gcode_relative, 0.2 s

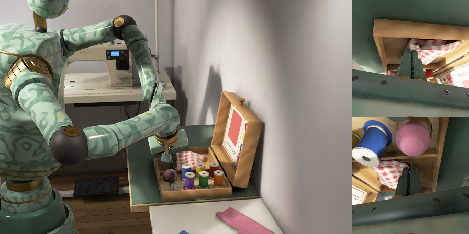R 502 -259 38, 19 43 -88, -98 1 -20, 4. L 508 -163 39, 20 -54 -82, 97 0 23, 2. Base. Camera 327 -1482 619, 14 93 -33, 99 -15 0

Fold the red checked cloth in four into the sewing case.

T1 G91 G1 X0.0 Y0.0 Z0.0 A0.0 B0.0 C0.0 S6.0
T2 G91 G1 X-0.7 Y0.0 Z-0.1 A0.0 B0.0 C0.0 S0.0
